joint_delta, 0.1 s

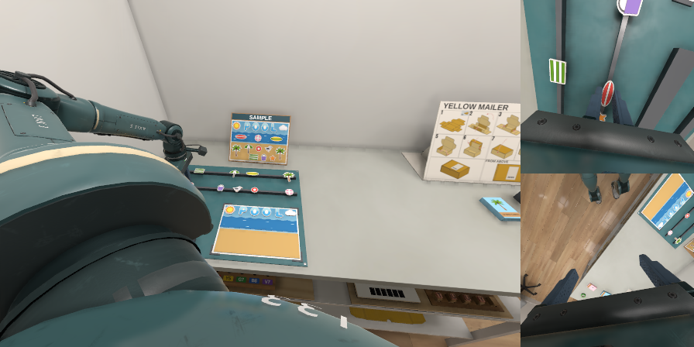R joints 152 16 -122 77 -32 99 -132, 408 -85 505, 0 0 -100, 0 100 0, 110. L joints 38 101 -76 88 -79 54 -65, 261 618 38, 0 0 -100, -77 -64 0, 19. Torso joints 467. Base. Head 45 42. Camera 88 59 548, 52 52 -67, 71 -71 0

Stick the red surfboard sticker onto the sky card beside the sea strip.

L498519518567469507563498
